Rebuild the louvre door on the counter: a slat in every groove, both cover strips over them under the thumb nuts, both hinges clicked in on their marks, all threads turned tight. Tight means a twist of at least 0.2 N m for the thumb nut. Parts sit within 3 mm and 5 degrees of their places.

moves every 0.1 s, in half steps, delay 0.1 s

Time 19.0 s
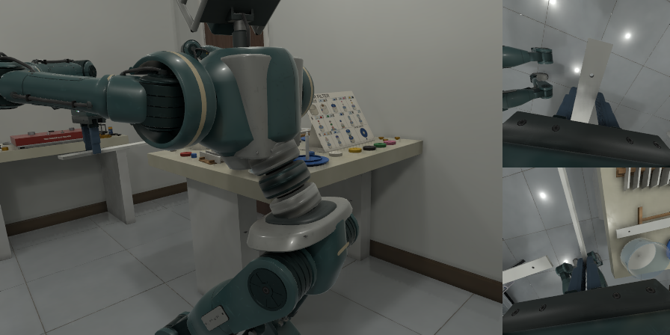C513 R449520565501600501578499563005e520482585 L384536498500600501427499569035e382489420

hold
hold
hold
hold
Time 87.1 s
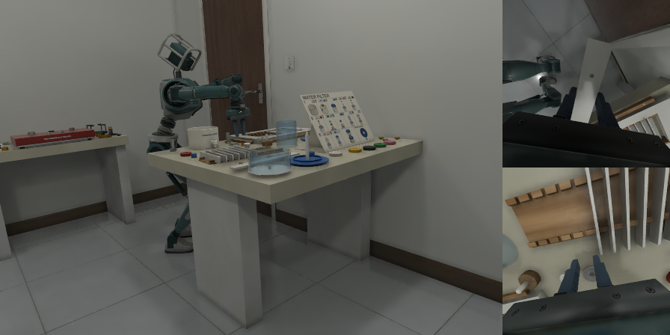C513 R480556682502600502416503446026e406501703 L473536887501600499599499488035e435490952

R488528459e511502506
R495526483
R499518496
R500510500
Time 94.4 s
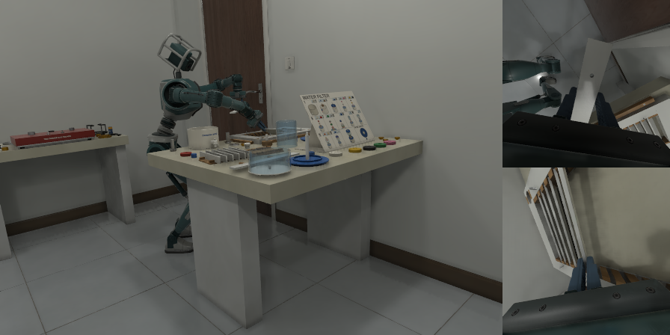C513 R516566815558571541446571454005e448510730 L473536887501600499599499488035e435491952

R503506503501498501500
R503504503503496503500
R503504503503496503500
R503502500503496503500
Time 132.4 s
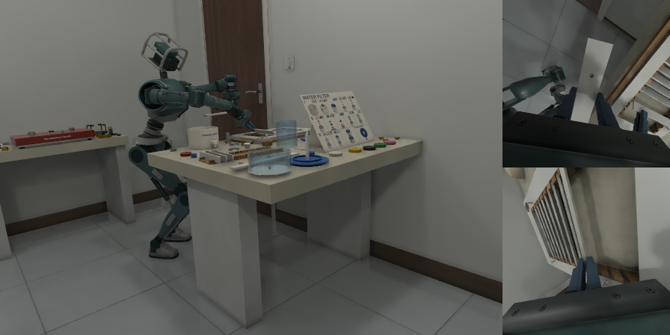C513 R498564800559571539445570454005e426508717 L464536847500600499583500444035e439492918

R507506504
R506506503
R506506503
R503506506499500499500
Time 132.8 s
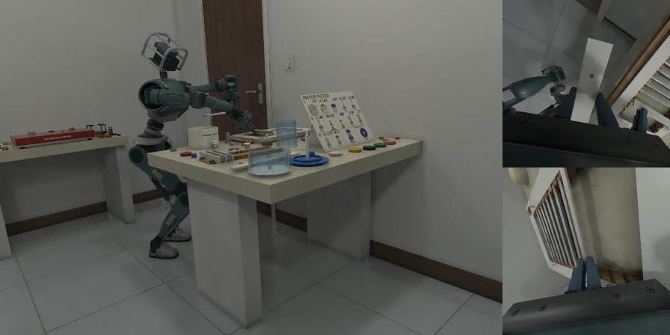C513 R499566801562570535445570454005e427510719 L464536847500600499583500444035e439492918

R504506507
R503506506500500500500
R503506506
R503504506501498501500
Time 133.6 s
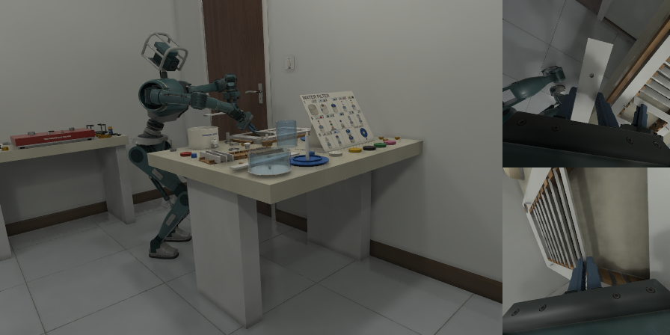C513 R501568803560570538446571454005e428511721 L464536847500600499583500444035e439492918

hold
hold
hold
R507510504500500503500
R515518510
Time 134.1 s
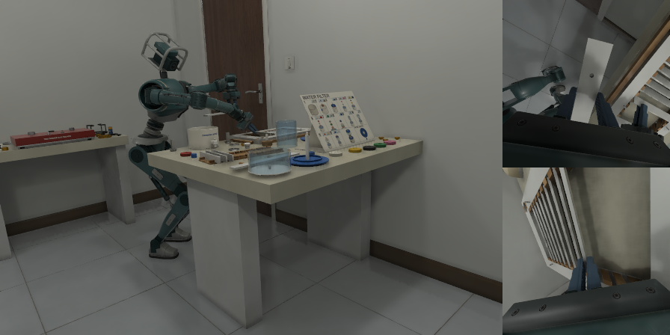C513 R501568803560570539446571454005e428511721 L464536847500600499583500444035e439492918

R518522513
R515520513500500500510
R510514507500500500508
hold
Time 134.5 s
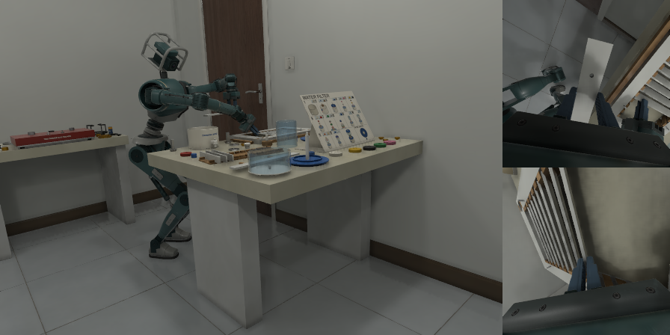C513 R504572805559571539445570454007e430513725 L464536847500600499583500444035e439492918

R500500500
hold
hold
R492488494
R482474487
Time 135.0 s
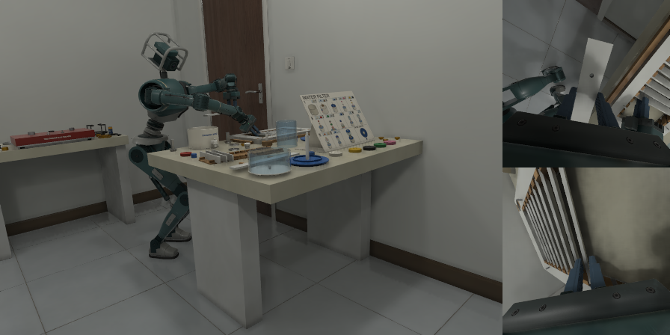C513 R505573806559571539445570454013e430513726 L464536847500600499583500444035e439492918

R475452480
R468438470499500501500
R464444443494500506500e474452447
R464466415493502510513e463452436
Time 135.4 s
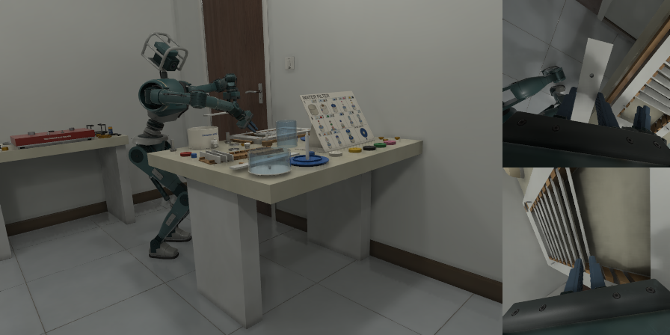C513 R500564801559571538445570454013e427508719 L464536847500600499583500444035e439492918

R464486398491502514500
R464496392491502517500
R466498391491502517500
R466500391491502517500
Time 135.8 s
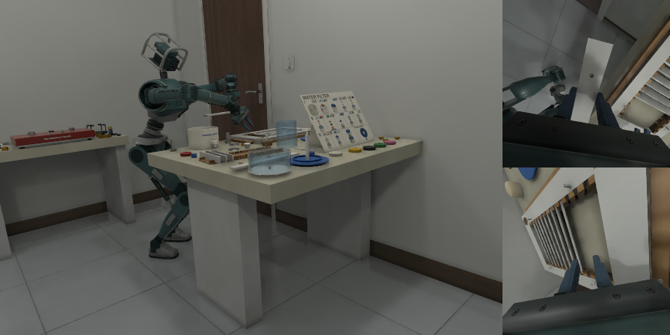C513 R492559782553578533439562451026e418500706 L464536847500600499583500444035e439492918

R464500392490500515500
R464500392491502514500
R464500392491502514500e444486460
R464498392491502517500
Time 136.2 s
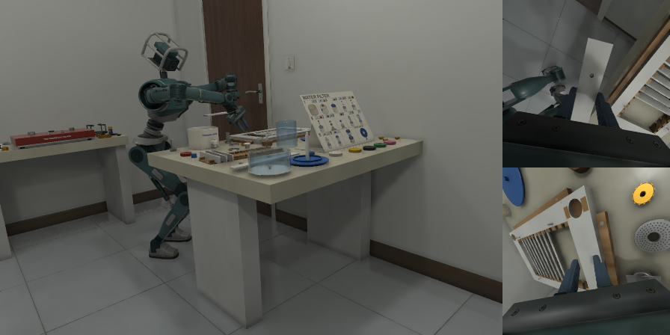C513 R485559759544585528432552448026e406498694 L464536847500600499583500444035e439492918

R466498391491502517500
R466498391490502515500
R464498392491502514500
R464498392491502514500
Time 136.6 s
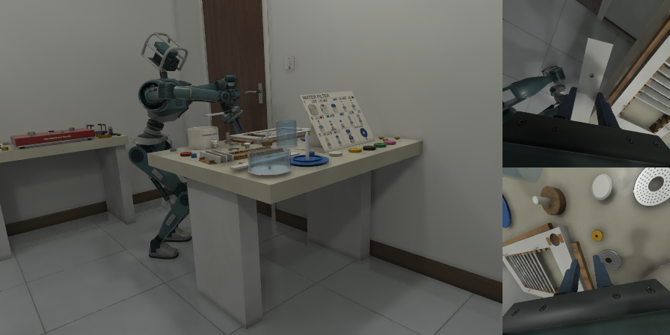C513 R477558736534591522426541447026e394497687 L464536847500600499583500444035e439492918

R466498391490502515500
R466496391490502515500
R464496392490502515500e468490490
R464498392490502515500
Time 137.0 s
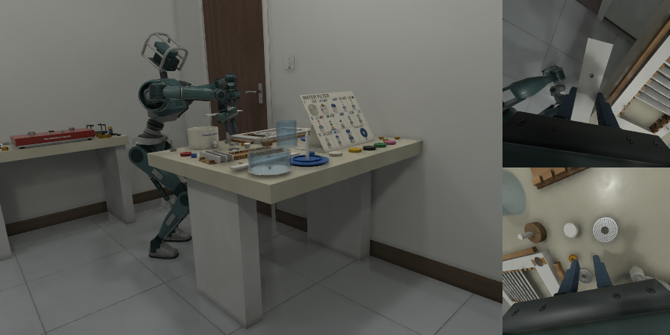C513 R470558714525596516422529445026e385497683 L464536847500600499583500444035e439492918

R464498392490502515500
R464498392490502515500
R463496391491502514500
R464496392491502514500
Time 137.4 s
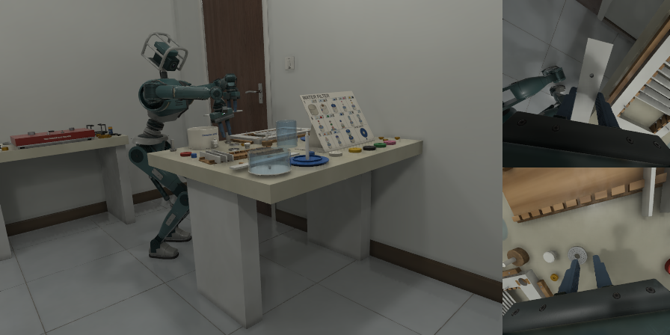C513 R462557691514599509418516445026e380496682 L464536847500600499583500444035e439492918

R464498392490504515500
R466500396490502515500
R470512409491502514500
R475524429493502510500
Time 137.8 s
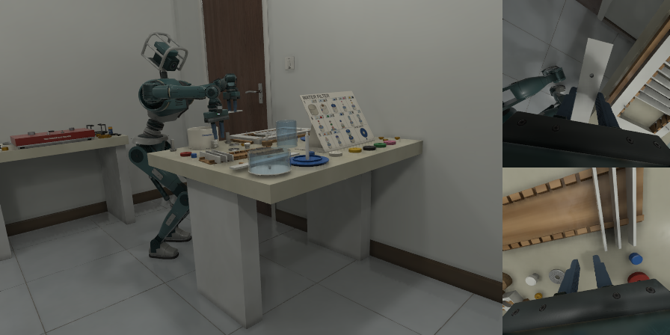C513 R455556669504600503416504445026e379497682 L464536847500600499583500444035e439492918

R486530457
R496526482497500503500
R499518496
R500508500
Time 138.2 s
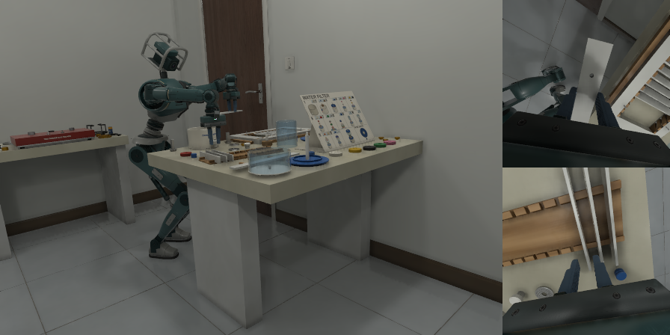C513 R451562658499600500416499446026e381498682 L464536847500600499583500444035e439492918

R500504500
hold
hold
hold
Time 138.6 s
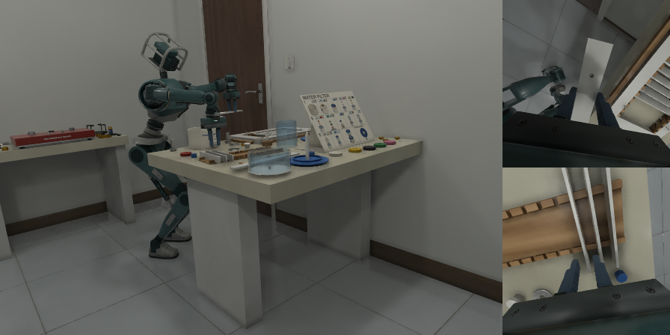C513 R451563658498600499416498446026e382499682 L464536847500600499583500444035e439492918

hold
R500508500501500499495e499492501
R500518500e500500500
R500528500e499506501
R500534500
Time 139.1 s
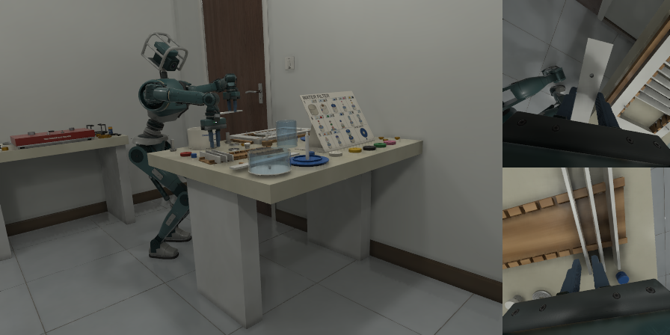C513 R451565658499600500416499446021e382498682 L464536847500600499583500444035e439492918

R500528500
R501518501499500499500
R500510500
hold
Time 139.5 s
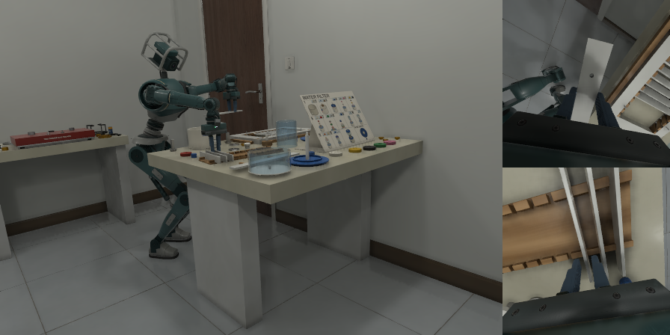C513 R451571658499600499416499446021e382500682 L464536847500600499583500444035e439492918

R500502500
R500500500500500500479
hold
hold
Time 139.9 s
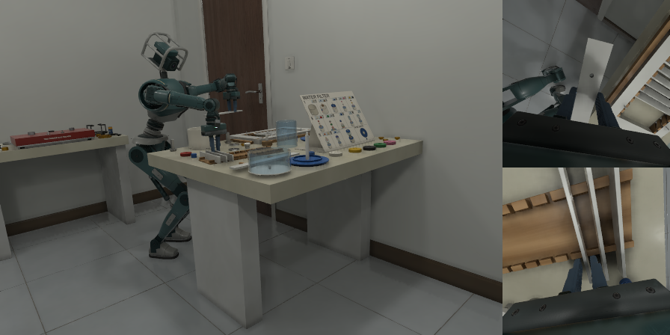C513 R451571658499600499416499446008e382500682 L464536847500600499583500444035e439492918

hold
hold
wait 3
R500486500
R501468501
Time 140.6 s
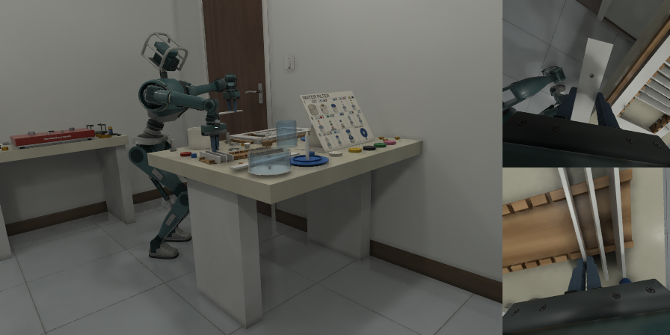C513 R451571658499600499416499446005e382500682 L464536847500600499583500444035e439492918

R505448514501500499500
R510442533503500497500
R518460564506498492500
R526484592510498487500
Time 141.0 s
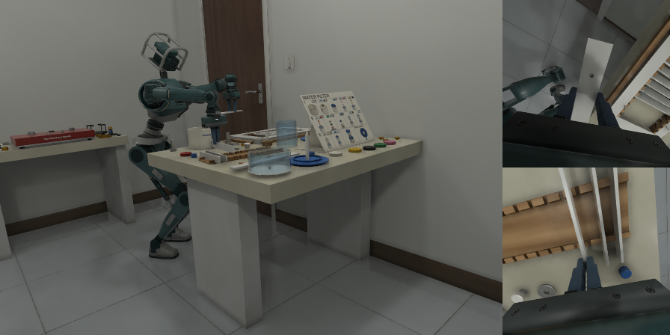C513 R453560663501600501416501446005e381498682 L464536847500600499583500444035e439492918

R531496606510498485500
R533498611510498485500
R533498611510498485500e504494501
R533500611511498486500
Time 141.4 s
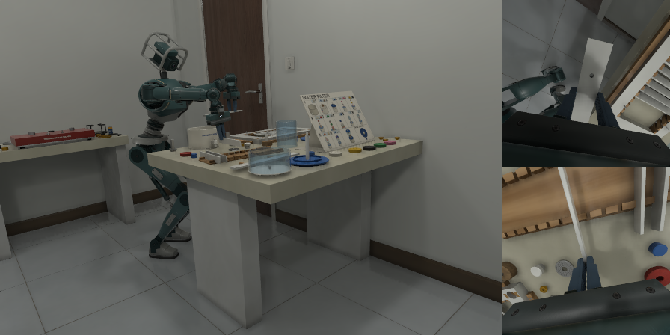C513 R459559685512599507418514445005e378498681 L464536847500600499583500444035e439492918

R533498611510498485500
R531498609512496483500
R531498609512496483500
R531498609510498485500
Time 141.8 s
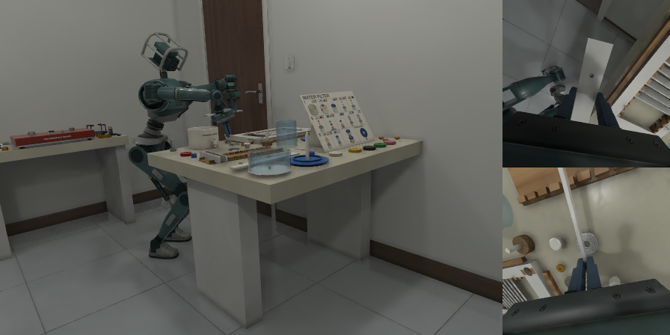C513 R466559708523596515421527445005e381497682 L464536847500600499583500444035e439492918

R533498611510498485500
R533496608510498485500e539496515
R531496609510498485500e541496516
R531496609510496485500e549496522
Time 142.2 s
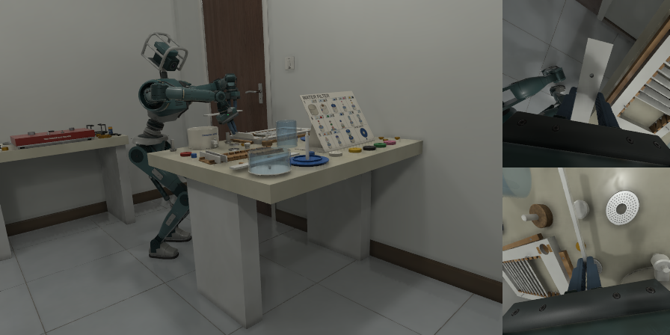C513 R473559731533592522425539446005e388498684 L464536847500600499583500444035e439492918

R533498611510496485500e552502525
R531496609512498483500e555500530
R531498609512498483500
R530496608510498485500
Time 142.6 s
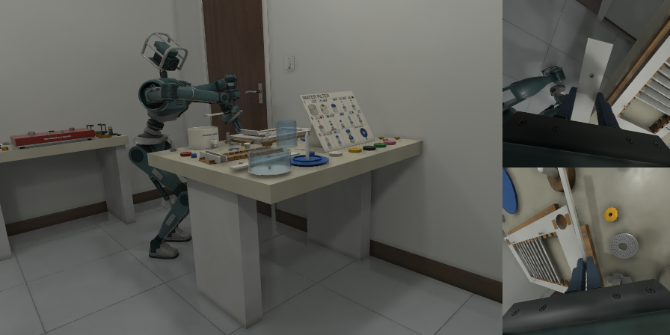C513 R480558757544585530432553449005e401497691 L464536847500600499583500444035e439492918

R530496611510498485500
R531496609510498485500
R531496609510498485500
R530500605510498485500
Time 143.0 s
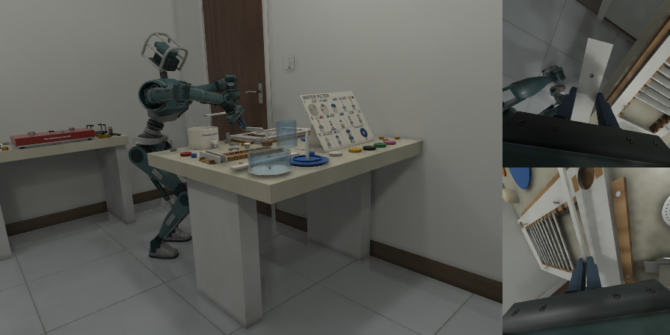C513 R486558777551578536438562451005e411499698 L464536847500600499583500444035e439492918

R529510589509498486500e546520550
R525524568506498489500
R518530541
R510526518
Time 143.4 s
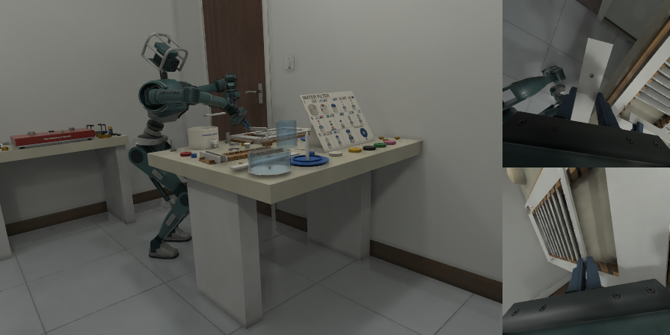C513 R492561795557572540445570454005e421504709 L464536847500600499583500444035e439492918

R504516504
R503508500
hold
hold
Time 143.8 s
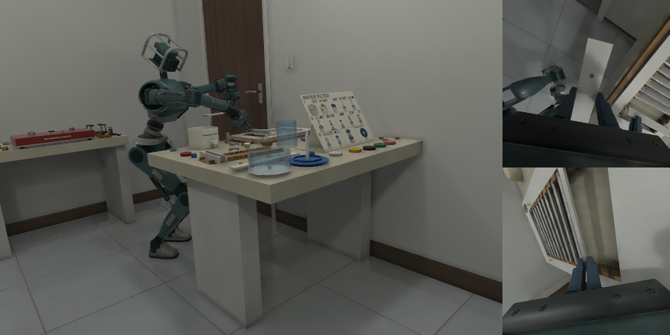C513 R493564796557571540445570454005e423507712 L464536847500600499583500444035e439492918

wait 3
R500502500
R501506501
R504508504
R504508504
R504508504
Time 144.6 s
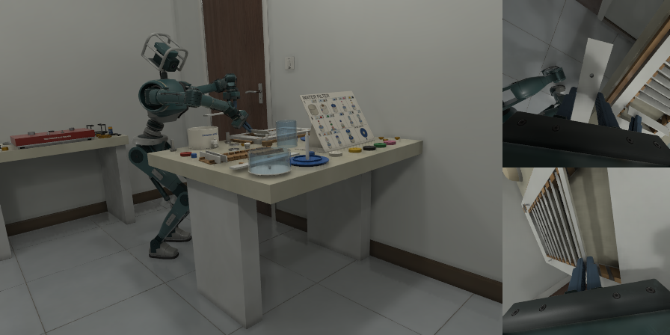C513 R493565796557571540445570454005e423508713 L464536847500600499583500444035e439492918

R504508504
R506506506
R504508507
R503506506
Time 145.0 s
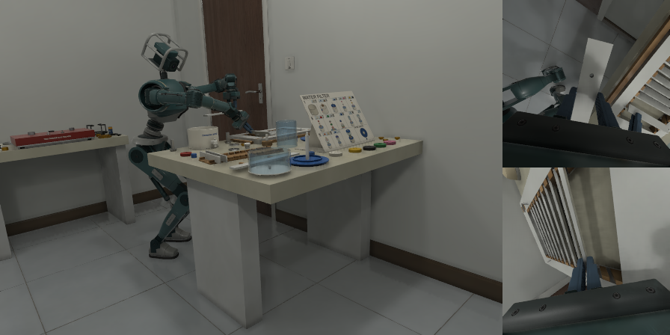C513 R494566797557571540445570454005e424508713 L464536847500600499583500444035e439492918

R503506506501498499500
R503504503503496500500
R504504501503496503500
R504504501503496503500
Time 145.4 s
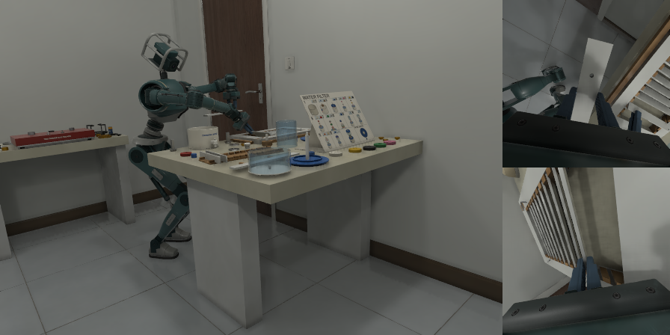C513 R495567798557571542446571454005e424509714 L464536847500600499583500444035e439492918

R504504501503496503500
hold
hold
hold
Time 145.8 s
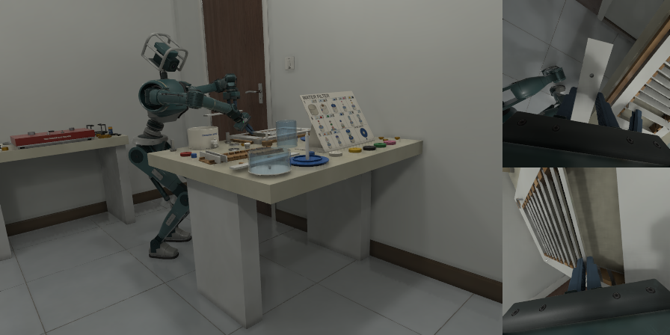C513 R496568798554571545445570454005e424509715 L464536847500600499583500444035e439492918

R506508506
R514516511
R517520514
R514520511500500500510
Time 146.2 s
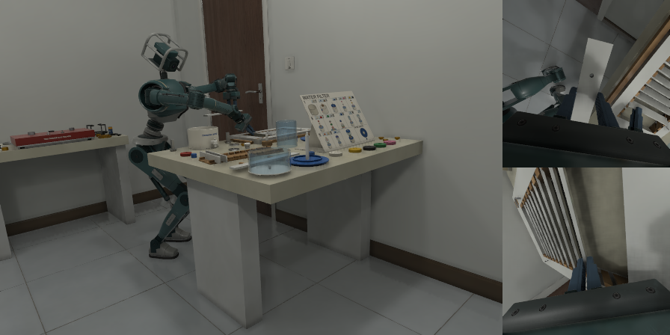C513 R498570800554571545446570454005e425510716 L464536847500600499583500444035e439492918

R508512509500500500508
R503504503
hold
hold
hold
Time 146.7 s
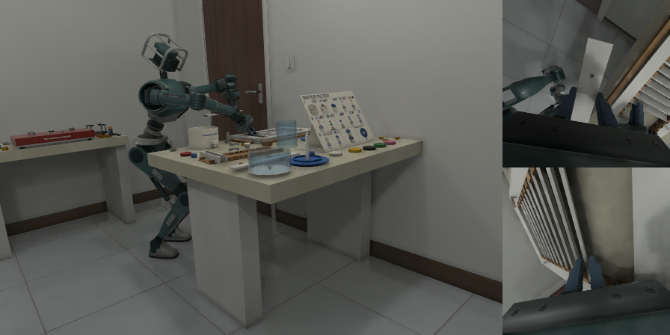C513 R499572801554571545445570454013e427512719 L464536847500600499583500444035e439492918

R493490493
R486476486
R478452474
R471438464500500503500
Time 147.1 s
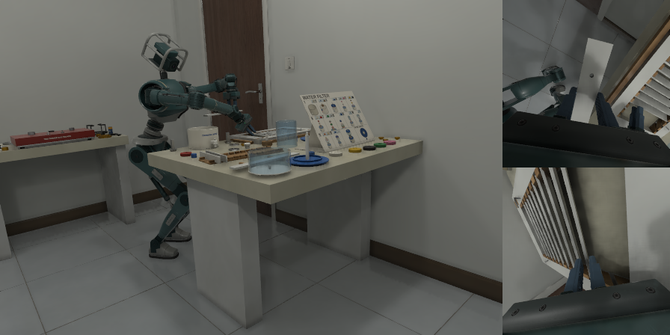C513 R497569799554571545446570454013e426510717 L464536847500600499583500444035e439492918

R467446440496500507500e465448447
R464468415491500511513
R463486396491502514500
R463498393491502514500
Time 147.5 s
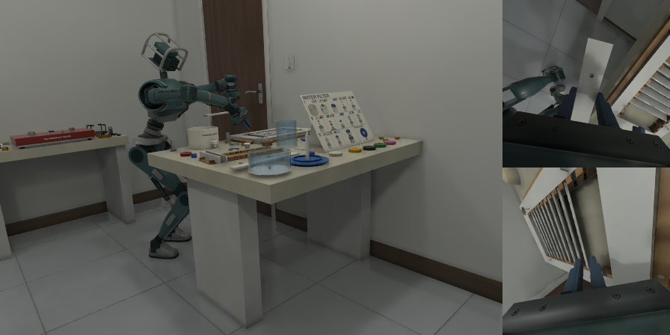C513 R490559785550576542442565452018e419501706 L464536847500600499583500444035e439492918

R464500392490502515500
R464498392489502514500
R464498392489504514500e442488458
R463498393490504515500e440484461
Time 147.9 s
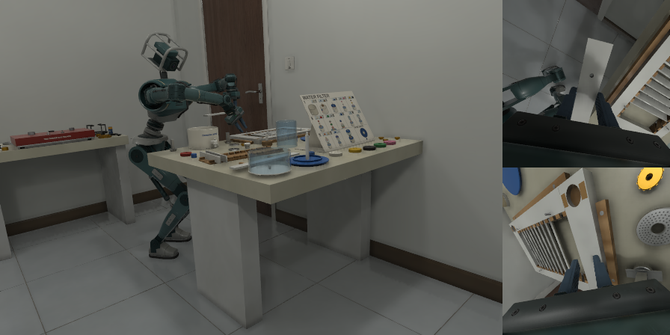C513 R482559762543583535435556449026e406499695 L464536847500600499583500444035e439492918

R463498393490502515500
R464500392489502514500
R464498392489502514500
R464498392490504515500
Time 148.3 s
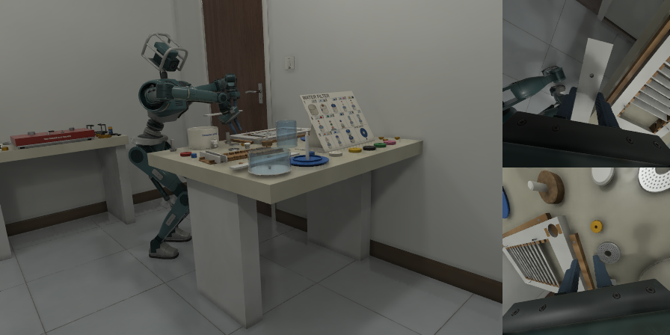C513 R474559740535589528428545446026e393497687 L464536847500600499583500444035e439492918

R464498392491504514500
R464498392490502513500e454496484
R463498393489502514500e461492488
R462498392489502514500
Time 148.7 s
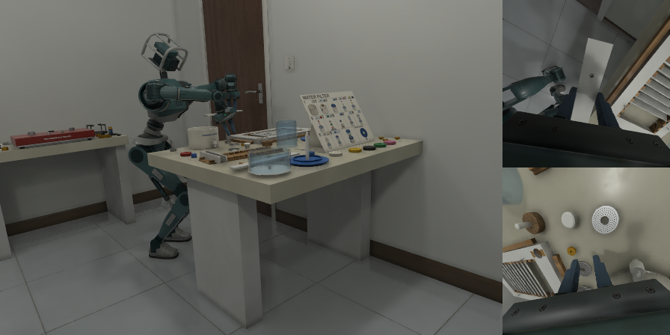C513 R467558718526594521424534445026e383497683 L464536847500600499583500444035e439492918

R463500391490504515500
R464498392490504515500
R463496393489502514500
R463496393489502514500
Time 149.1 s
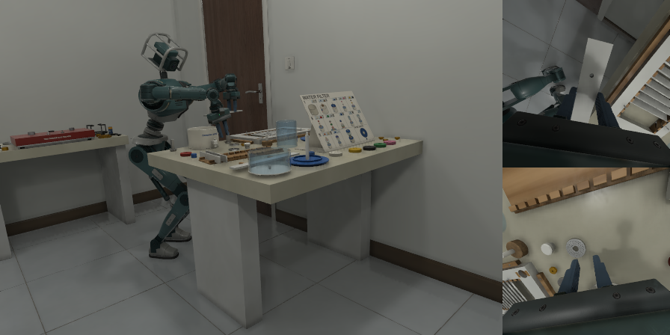C513 R459558695516598514419521445026e376497681 L464536847500600499583500444035e439492918

R463496393489502514500
R464498392489504514500
R463498391489504514500e503494500
R463500396489502514500e507492501
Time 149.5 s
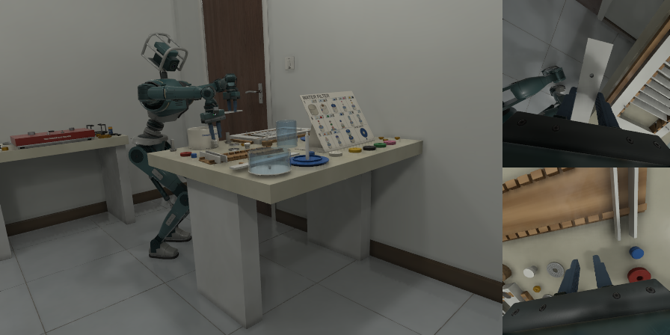C513 R451557672507600506417509445026e373498680 L464536847500600499583500444035e439492918

R469512411491502511500e513496502
R477524430493502510500
R488528459
R495528483
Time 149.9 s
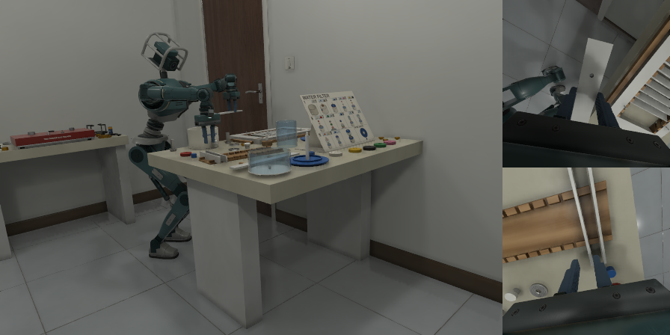C513 R445560655499600501416499446026e375497681 L464536847500600499583500444035e439492918

R499518496
R500510500
hold
hold
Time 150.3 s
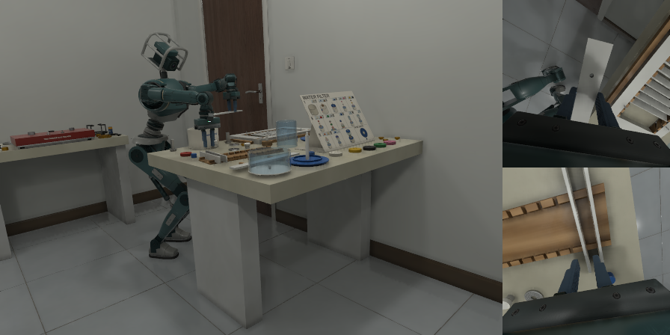C513 R445563654498600501416499446026e376498681 L464536847500600499583500444035e439492918

hold
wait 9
R500508500499500501495
R500518500
R500528500497500500500
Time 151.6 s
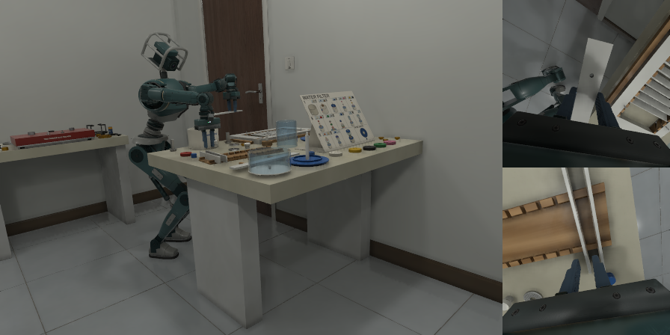C513 R445564654498600500416498446021e376498681 L464536847500600499583500444035e439492918

R501532499
R500528500
R500518500
R500510500
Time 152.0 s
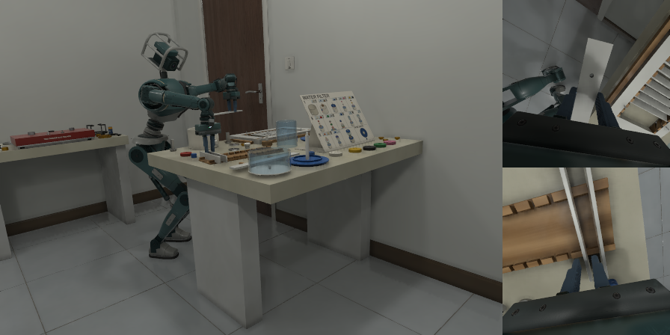C513 R445570654498600499416498446021e377500681 L464536847500600499583500444035e439492918

hold
hold
R500500500500500500479
hold
hold
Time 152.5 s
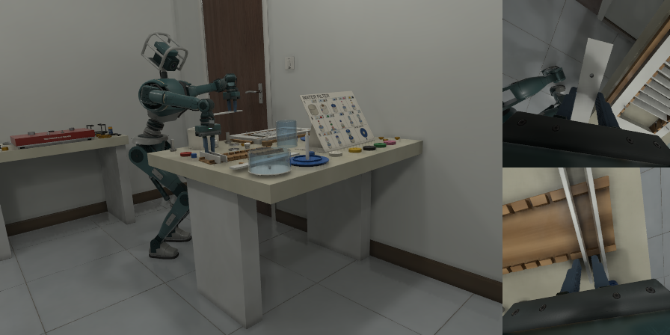C513 R445571654498600499416498446020e377500681 L464536847500600499583500444035e439492918

hold
hold
hold
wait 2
R500484500
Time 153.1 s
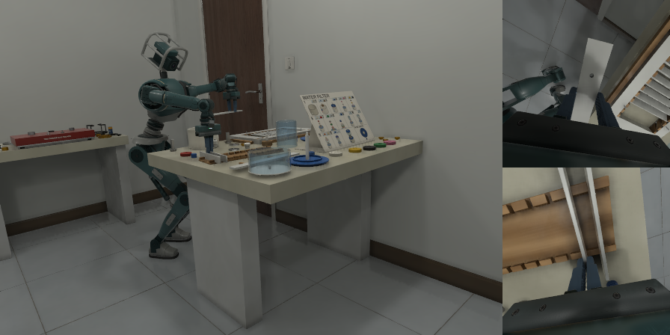C513 R445571654498600499416498446005e377500681 L464536847500600499583500444035e439492918

R500468503501500499500
R504450513503500497500
R508444531503498494500
R520458564506498492500
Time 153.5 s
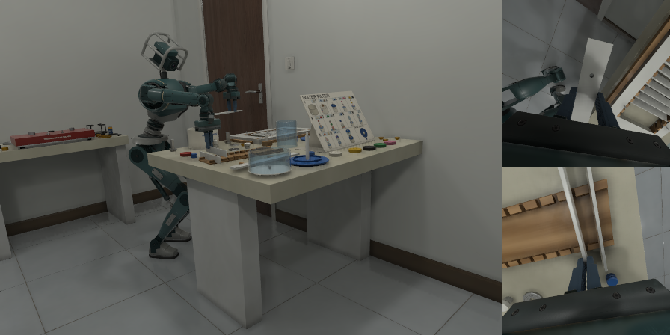C513 R445563656500600500416500446005e376499681 L464536847500600499583500444035e439492918

R529482592509498486500
R533498608510498485500
R533500611510498485500e492494500
R533498611510498485500
